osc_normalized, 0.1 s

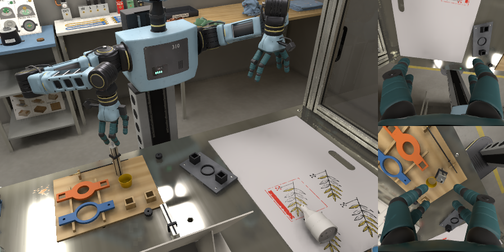R 355 -320 192, 0 0 -100, -72 69 0, 46, tips 19 -31 131, 19 31 131, -19 31 131, -19 -31 131. L 481 214 337, 0 0 -100, 0 -100 0, 112, tips 19 66 131, 19 -66 131, -19 -66 131, -19 66 131. Base. Camera 1202 -488 794, -73 38 -57, 49 87 -4

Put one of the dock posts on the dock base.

[0.000, -0.011, 0.001, -0.001, -0.002, -0.140, 0.17, 0.000, 0.000, 0.000, 0.000, 0.000, 0.000, 0.000, 0.000, 0.000, 0.000, 0.000, 0.000, 0.000, 0.000, 0.000, 0.000, 0.000, 0.000, -1.00, 0.000, 0.000, 0.000, 0.000, 0.000, 0.000, 0.000, 0.000, 0.000, 0.000, 0.000, 0.000, 0.000, 0.000, 0.000]
